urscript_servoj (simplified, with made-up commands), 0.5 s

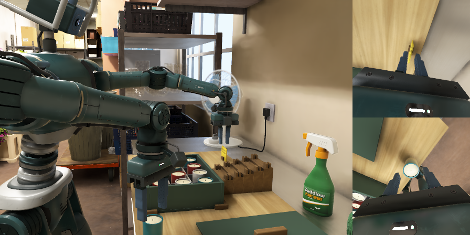R joints 107 68 -117 125 -92 77 -92, 363 -282 101, 0 0 -100, -54 -84 0, 61. L joints 95 36 -114 48 -72 77 -69, 604 373 95, 0 0 -100, 98 21 0, 19. Torso joints 473. Base. Camera 430 -898 407, -3 99 -16, 100 3 1
right: servoj([1.8602, 1.1914, -2.0420, 2.1749, -1.5982, 1.3422, -1.6093])
right: rq_move(114)
left: servoj([1.6613, 0.6362, -1.9955, 0.8394, -1.2642, 1.3449, -1.2041])
left: rq_move(211)
set_torso([0.473])
set_base([0.000, 0.000, 0.0000])

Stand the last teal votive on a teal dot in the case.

right: servoj([1.8252, 1.1815, -2.0544, 2.1667, -1.6320, 1.3106, -1.6001])
left: servoj([1.6611, 0.6355, -1.9957, 0.8386, -1.2643, 1.3452, -1.2042])
set_base([0.000, 0.000, -0.0002])
